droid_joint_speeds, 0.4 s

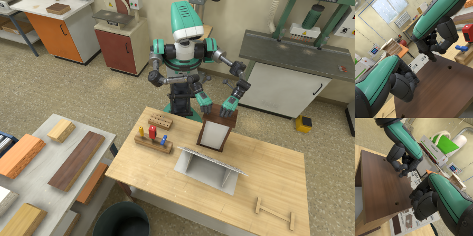R joints 88 7 -53 69 44 -70 26, 663 71 359, 27 13 -95, 86 42 30, 0, tips 21 44 81, 17 50 125, 6 44 74, -10 40 66, -22 39 60. L joints 96 34 -63 60 -84 61 157, 697 147 359, 22 -22 -95, -68 66 -31, 0, tips 21 -44 80, 18 -41 122, 6 -44 74, -10 -40 66, -22 -39 60. Torso joints 263. Base. Camera 1328 -201 1209, -60 8 -80, 9 100 3

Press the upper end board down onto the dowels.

[0.29, -0.47, -0.22, -0.84, 0.12, 0.33, -0.06, 1.00, 0.000, 0.000, 0.000, 0.001, -0.005, 0.000, 0.000, 0.000, 0.000, 0.000, 0.000, 0.000, 0.000, 0.000, 0.000, 0.09, -0.18, 0.10, -0.73, 0.15, 0.18, -0.57, 1.00, 0.000, 0.000, 0.000, -0.002, -0.009, 0.003, 0.000, 0.000, 0.000, 0.000, 0.000, 0.000, 0.000, 0.000, 0.000, 0.004, -0.001, 0.000, 0.001]
